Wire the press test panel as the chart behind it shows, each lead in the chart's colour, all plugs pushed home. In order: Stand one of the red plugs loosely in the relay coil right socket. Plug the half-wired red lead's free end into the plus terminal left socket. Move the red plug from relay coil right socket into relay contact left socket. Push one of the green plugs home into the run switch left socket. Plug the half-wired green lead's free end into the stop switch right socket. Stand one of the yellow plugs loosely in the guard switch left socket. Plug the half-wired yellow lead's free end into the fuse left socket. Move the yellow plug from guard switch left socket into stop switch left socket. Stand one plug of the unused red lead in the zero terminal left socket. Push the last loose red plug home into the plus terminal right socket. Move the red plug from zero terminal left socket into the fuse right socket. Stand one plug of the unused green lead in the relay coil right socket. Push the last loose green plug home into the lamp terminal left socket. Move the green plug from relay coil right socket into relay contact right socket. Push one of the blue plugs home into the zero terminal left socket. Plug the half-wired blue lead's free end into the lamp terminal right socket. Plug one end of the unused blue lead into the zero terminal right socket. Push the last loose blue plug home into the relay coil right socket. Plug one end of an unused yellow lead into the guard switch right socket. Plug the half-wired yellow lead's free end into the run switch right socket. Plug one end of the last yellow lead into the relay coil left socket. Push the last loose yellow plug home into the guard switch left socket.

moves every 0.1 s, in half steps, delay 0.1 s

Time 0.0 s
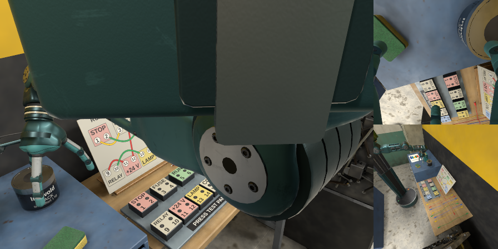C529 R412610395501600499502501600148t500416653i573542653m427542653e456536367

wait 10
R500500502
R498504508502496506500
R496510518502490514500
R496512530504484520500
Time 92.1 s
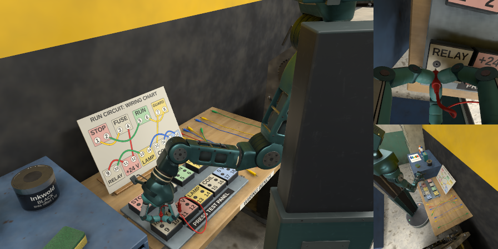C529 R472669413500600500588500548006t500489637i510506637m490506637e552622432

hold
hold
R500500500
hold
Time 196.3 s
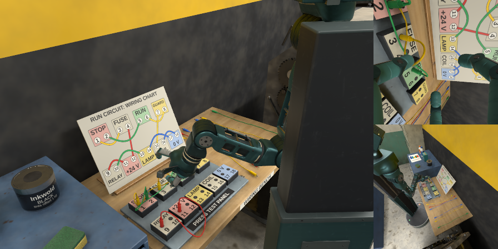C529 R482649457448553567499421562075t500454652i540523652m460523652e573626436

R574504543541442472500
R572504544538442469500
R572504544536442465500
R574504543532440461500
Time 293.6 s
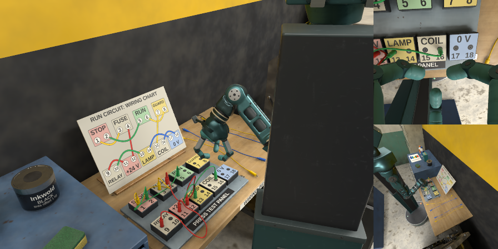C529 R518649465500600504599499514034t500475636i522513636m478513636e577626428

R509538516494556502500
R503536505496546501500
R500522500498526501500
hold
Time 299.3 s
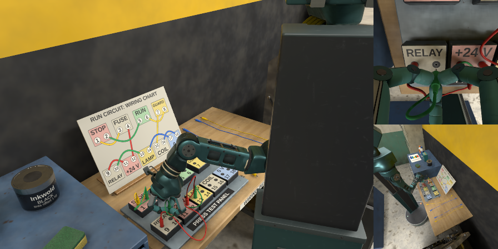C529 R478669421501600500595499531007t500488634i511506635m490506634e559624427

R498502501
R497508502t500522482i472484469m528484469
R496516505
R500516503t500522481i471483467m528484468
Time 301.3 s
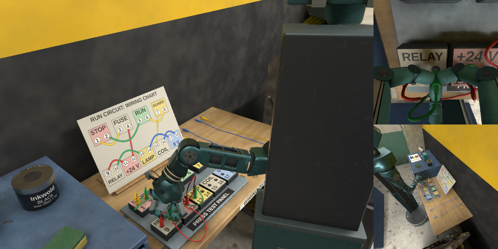C529 R478674421500600501595500531007t500489635i511506637m490506636e560624427

R503506498
hold
hold
hold
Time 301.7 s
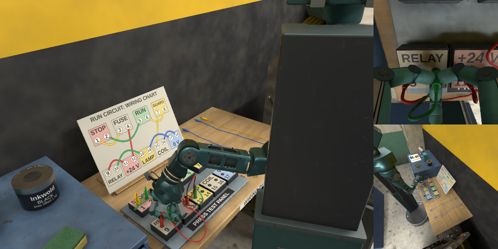C529 R478675421500600501595500531007t500489635i511506637m490505636e560624427

hold
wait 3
R503508498
R503514498
R503518498
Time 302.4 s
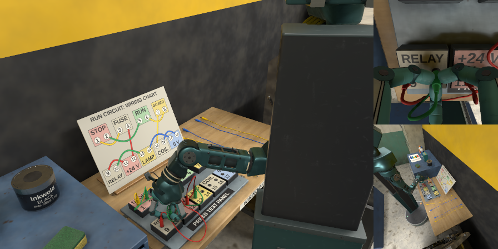C529 R478675421500600500595500531007t500489635i511506637m490506636e560624427

R503518498
R503520498
R503524498
hold
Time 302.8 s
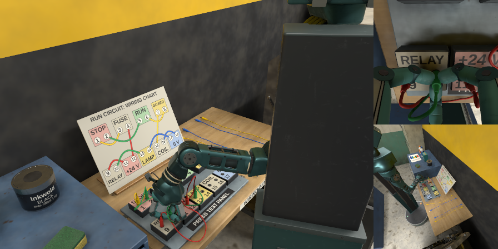C529 R478676421499600500595501531007t500489635i511506637m490506635e560624427

hold
R503514498499500498500m528484469
R503504498t500515487i478487477m521488479
R503500498t500499497i495497493m504498494
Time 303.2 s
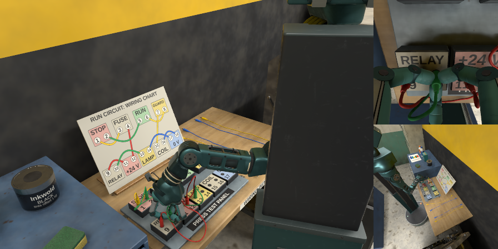C529 R478676421499600500595500531007t500489635i511506637m490505636e561624427

R503492498t500487502i509505499m489506500
R503470498t500485503i512507500m487508501
R502444499502498499500t500487502i513508502m486508503
R502432499516488498500t500496500i506504502m494504502
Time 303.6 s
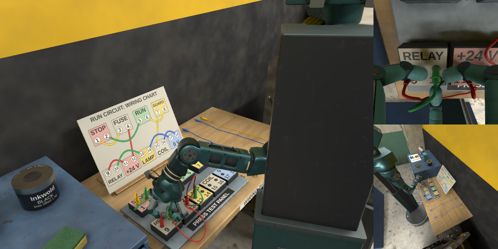C529 R479670420500600500595500532033t500475637i521512636m479512636e560624427

R500426497533474498500t500505499i497498500m503498500
R507428503547462496500t500505500i496498500m504498500
R518436512554456496500t500505500i495497500m504498500
R532450524554452493500t500505497i494497496m506497496
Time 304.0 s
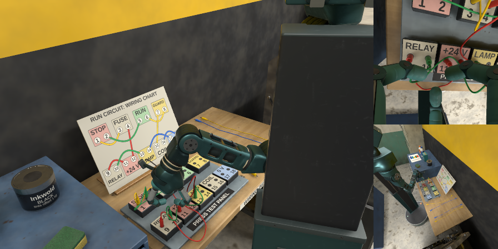C529 R480654422497595532584485553027t500479637i519511636m481511636e557623423

R544466535553450489500t500501500i498499500m501499500
R549480541552448487500t500503498i494497497m506497497
R552492546550448484500t500507495i489493493m511493493
R554500548548446481500t500499501i502501502m498501502
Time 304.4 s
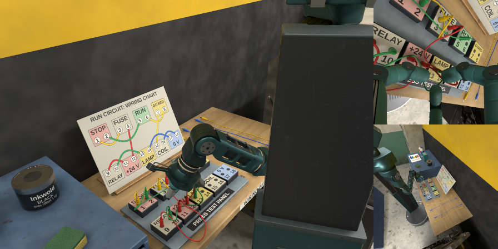C529 R490648432485576563556454569013t500484634i512507633m488507633e566625424

R552504546547446479500t500496503i506503504
R552506546544444476500
R554506548540444474500
R553506551538444471500
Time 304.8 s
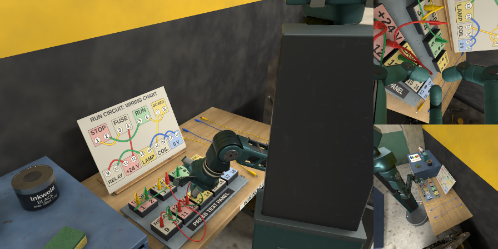C529 R500649442469559575522428566023t500480636i517510636m483510636e579626427

R553504551536442467500
R553504551532442465500
R553504551528442463500
R552504552525442463500
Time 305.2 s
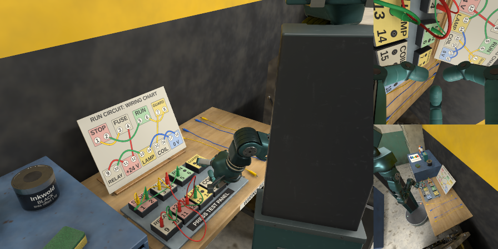C529 R511649453449550570477414545024t500480637i517510637m482510637e597624430

R550504550522442462500
R548504550519442462500
R546502548518444463500
R545502546515446462500
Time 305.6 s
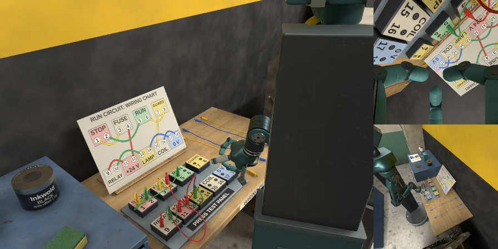C529 R522650464437557553440421513024t500480637i517510637m482510637e609620420

R545502546512446462500
R545502549510446459500
R546502551506446457500
R550504553503444456500
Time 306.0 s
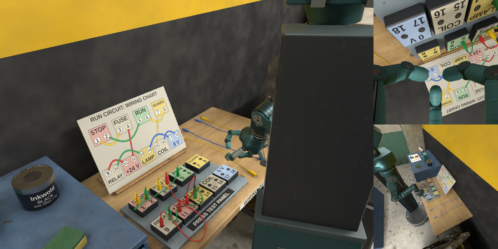C529 R533651475439574529421445473024t500480637i517510637m482510637e595622407

R551508554502442454500
R550514553499442454500
R550518553495440455500
R550522553492440454500
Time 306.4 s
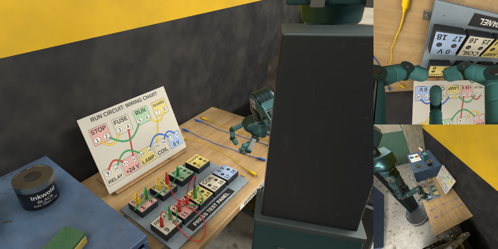C529 R543654485456590508424468443024t500480637i517510637m482510637e584625416

R547528552490440455500
R543532550488442455500
R544536547485442454500
R544540547483442456500
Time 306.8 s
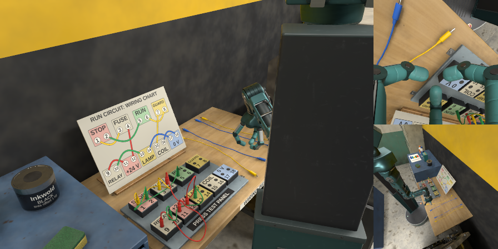C529 R556661497495599484453484413024t500480637i517510637m482510637e575626434

R541542547480444455500
R540540545477448457500
R537538542477452460500
R529530531482462471500
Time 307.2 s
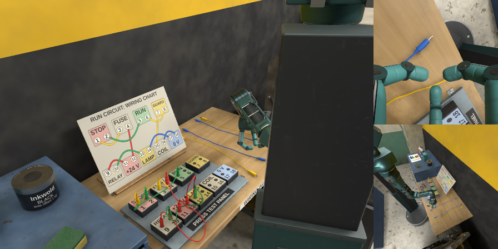C529 R566670507535590474484478404024t500480637i517510637m482510637e570623446

R515514514491480487500
hold
R500500497
hold
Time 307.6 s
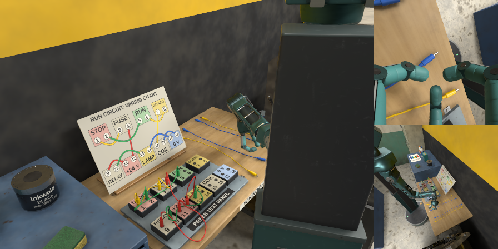C529 R568672509542586473492474404024t500480637i517510637m482510637e569623447

hold
R510518497
R522536497502502499500
R527546496
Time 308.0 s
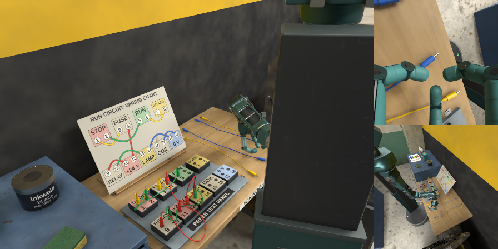C529 R570676508542587473491475404024t500480637i517510637m482510637e570623446

R524548495
R515544497
R504534499
R500520500
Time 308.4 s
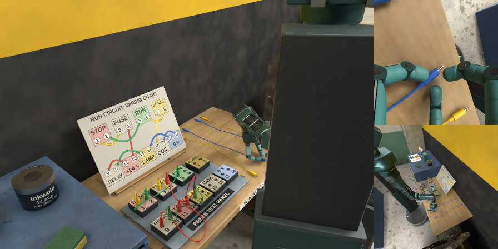C529 R574685508542587473491475404024t500480637i517510637m482510637e571624445

R498510501
R500504500
R500504500
R500504500500502500500
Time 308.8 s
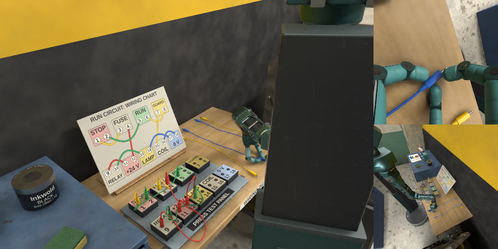C529 R573686508542587474491475404023t500480636i517510637m483510636e571624445

Rt500503500i497499500m502499500
Rt500506500i496497500m504498500
hold
Rt500504500i496498500m504498500
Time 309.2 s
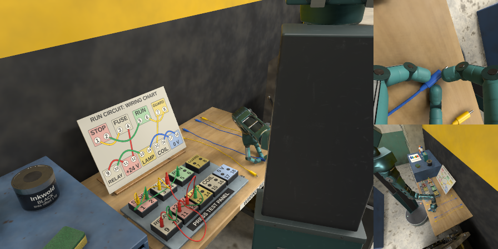C529 R573686508542587473490475404016t500485636i514508637m486508636e571624445

Rt500500499i498499498m501499499
Rt500502498i495497497m504498497
Rt500504497i493496496m506496496
hold
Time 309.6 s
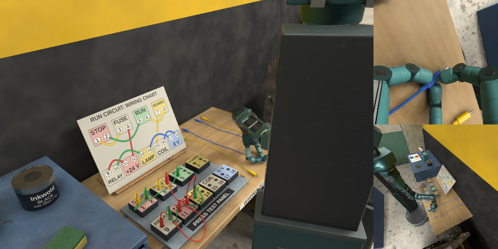C529 R573686508542587473490475404011t500486636i510506634m487508635e571624445

R502500499i497498499
R502496499i500500501
R503488500m506496496
R500478500t500503498i503502503m504497497
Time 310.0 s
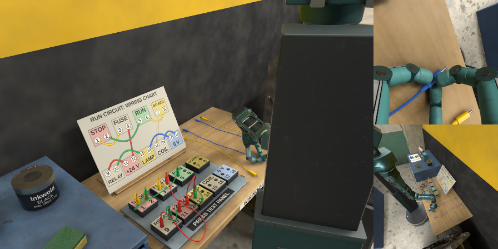C529 R574685508542587473490475404008t500486636i508504633m487507636e571624445

R500470500m504497497
R500466500m503497497
R500466500m503497497
R500478500m503497497
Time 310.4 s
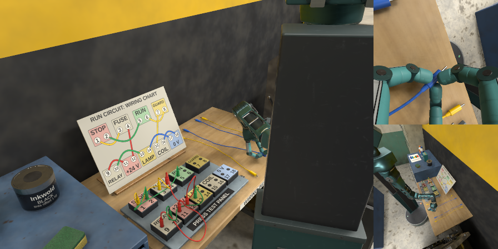C529 R574678508542587473490475404010t500486636i510506635m487507636e571624445

R500492500m503496497
Rm503496497
Rm503496497
R500496500t500503497i498499499m504496496
R506476498504502499500t500504497i497498498m505495495
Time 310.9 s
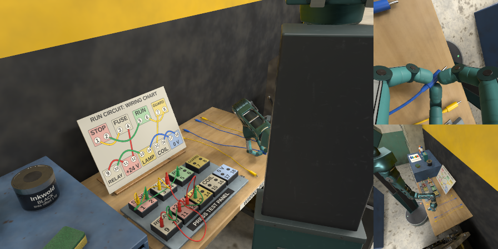C529 R574677508542587473490475404011t500486636i511506635m487507636e571624445

R512450496510504497500m505495495
R519428492519506496500i498499499m505495495
R522412489530510494500t500505497m506494495
R525402490536514492500t500506496i498499500m507493494
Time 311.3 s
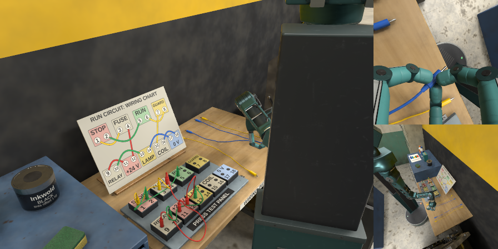C529 R577662507543589484485490402009t500486636i509505634m487507636e573625439

R525400490539514492500t500507495i498498499m508493493
R525400490539514492500m508492492
R525398490537516491500i499499500m508492493
R525400490536516492500t500506496m507492493
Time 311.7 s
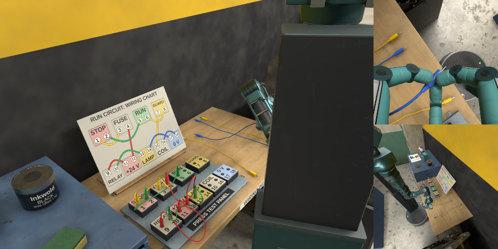C529 R583640505547588506474520406008t500486636i508504633m487507636e575626433

R524404493536514492500i500500501m507492493
R521418492531512492500i501500502m507492493
R511436492524508495500t500505496i501501502m506493493
R480474492510502500500i502501502m506493494
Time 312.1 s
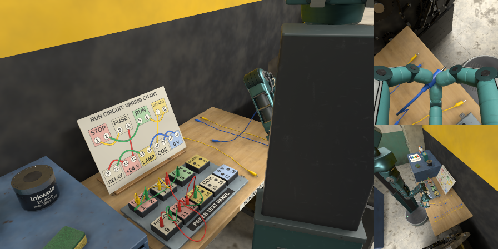C529 R587623504551583521468541415008t500486636i508505634m487507636e575626433

R446510489499498508500i502501502m506493494
R417532488490494514500m506493494
R402540484488492518500t500506495m507492493
R397542480488490518500i500499500m507492493
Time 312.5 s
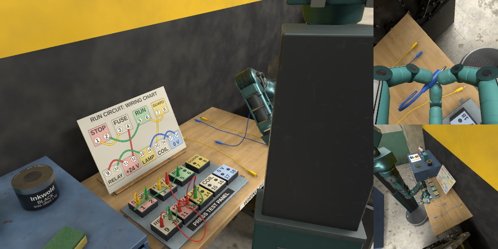C529 R571627501543588520467536413010t500486636i510506635m487507636e572625435

R397542480490490520500i499499500m507492493
R397542480488490521500m507492493
R396542481486490522500m507492493
R396542481488490521500m507492493
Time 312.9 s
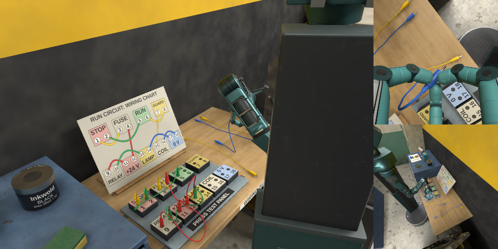C529 R547636496529595515470524408010t500486635i510506635m487507636e566625436

R396542481488490521500m507492493
R398546481488490521500m507492493
R404552482488490521500t500505496i499499500m507492493
R424572486488490521500m507492493
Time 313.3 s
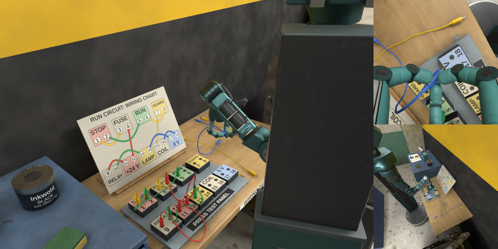C529 R525647491514599508475511404010t500486635i510506635m487507636e561624438

R446590489488490521500t500506496i500499500m507492493
R473600493491492519500m507492493
R493600497493494515500m506492493
R503582498m507492493
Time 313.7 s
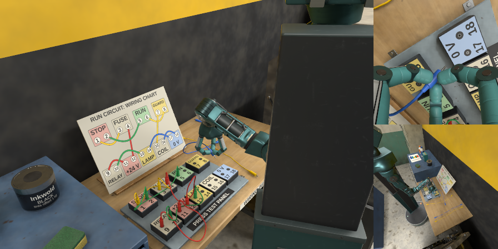C529 R517665489503600501479502402010t500486635i510506635m487507636e564624436

R503560498m507492493
R507532495501500502500m507492493
R511508492t500504497i501500501m505494495
R513494491i501500501m504494495
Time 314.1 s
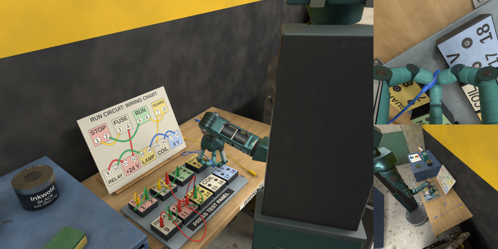C529 R518676488501600500480500402010t500486635i510506635m487507635e568625434

R514488488m505494495
R515486487t500503498i497498497m504495496
R517490486i498499497m504496497
R517494486m504496497
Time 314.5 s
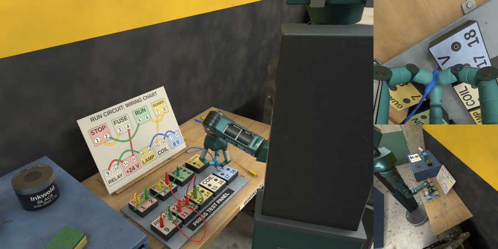C529 R521674486500600500480501402009t500486635i509505635m487507635e571626432

R515494487t500503498m504496497
R510496493m503496497
R503498498i501500501m503496497
R497492502i499499500m504495497
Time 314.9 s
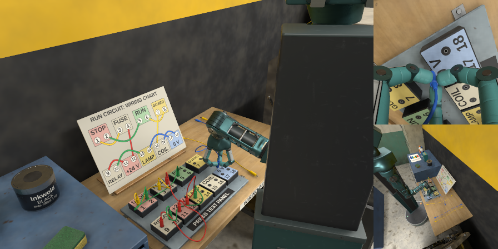C529 R523673483500600500480501402009t500486635i509505634m488507635e574626430

R493484505t500504497i497498498m505495496
R497478500m505495496
R504478488t500505498i497498498m505495496
R510488473m505495496
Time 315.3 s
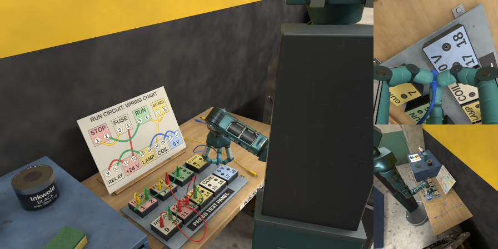C529 R523669483500600500480500402008t500487635i508505633m488507635e573626430

R515496462m505495497
R514500461m505495496
R512500469m505495496
R507500483i497498498m505495496
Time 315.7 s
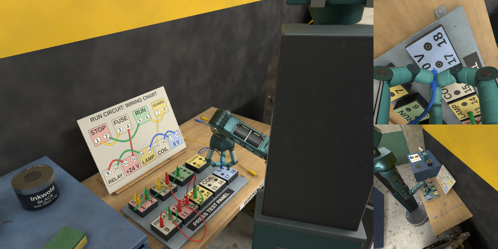C529 R526668475500600501480501402008t500487636i508505633m488507635e578626427

Rm505495496
Rm505495496
Rm505495496
R500502500t500506496i495497496m507494494
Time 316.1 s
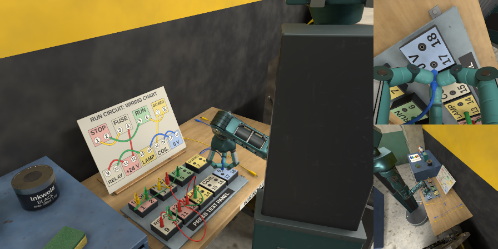C529 R526668474500600500480500402007t500487636i508505633m488507635e579626426

R501508502t500510493i489494491m512491490
R502512503t500512491i487492488m514489487
R500512503m515489487
R498510501m515489487
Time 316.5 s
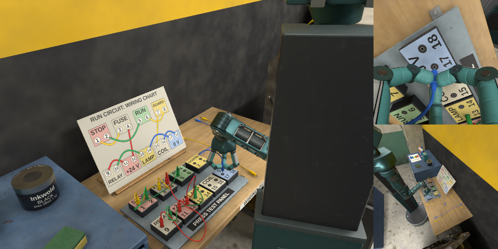C529 R526670475500600500480500402007t500487635i508505633m488507635e579626426

R497508500m515489487
R497508500m515489487
R499508498m515489487
R500506500m515489487
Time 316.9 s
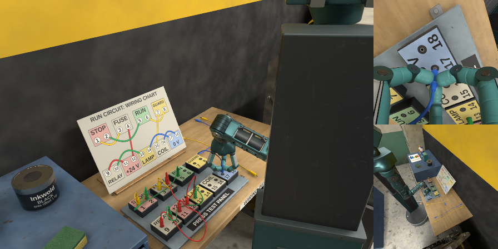C529 R526672475500600500480501402007t500487635i508505633m488507635e579626426

R500506500i486491488m516489486
Rt500514489i484490485m518488483
Rt500516488i482489483m520487481
Rt500513491i485491487m516489486
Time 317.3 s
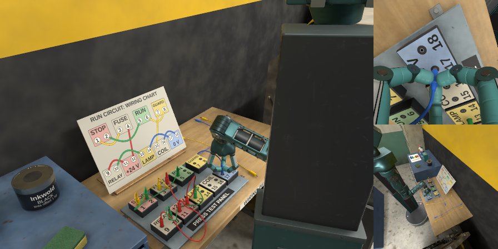C529 R526673475500600500480501402007t500488635i508505633m488507635e579626426

Rt500511491i486492488m515489487
Rm515489487
Rm515489487
R500500500t500509494i489494492m512492491
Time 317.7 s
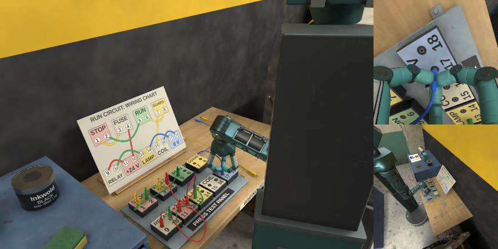C529 R526673475500600500480500402007t500488635i508505633m488507635e579626426

Rt500503498i496498497m504497497
Rt500499500i501500500m499500500
Rt500498500
Rt500498500i502501500m498501500
Rt500498500i502501500m498501500
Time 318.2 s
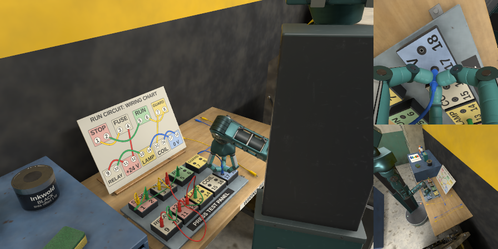C529 R526673475500600500480500402010t500486636i509505633m487507636e579626426

Ri502501500
Rt500499500i502501500
Rt500499500i503502501
R500496503498500501500i503502502
R498492504i503502503
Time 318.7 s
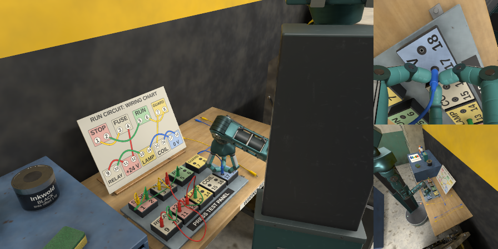C529 R526672475500600500480500402015t500484636i513507634m485508636e579626426

R500486503t500499501i502501502
R500484500m500500501
R500488500
hold
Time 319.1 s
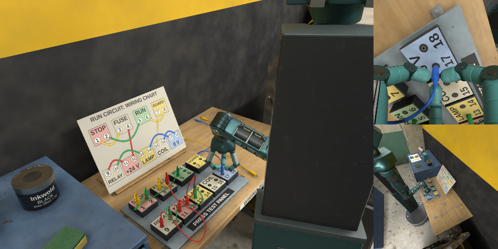C529 R526670475500600500480500402017t500483637i514508636m485509637e578626427

hold
Rt500503500i498499501m503498500
Rt500505500i496498501m505497500
Rt500505500
Rt500505500i495497500m505497500
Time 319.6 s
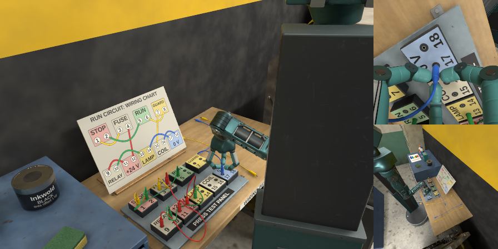C529 R526669475500600500480500402011t500486637i512507637m488507637e578626427

Rt500505500i495497500m505497500
Rt500499500i495497499m501500499
R500502500t500504496i493496493m508496493
Rt500513489i481489481m519489481
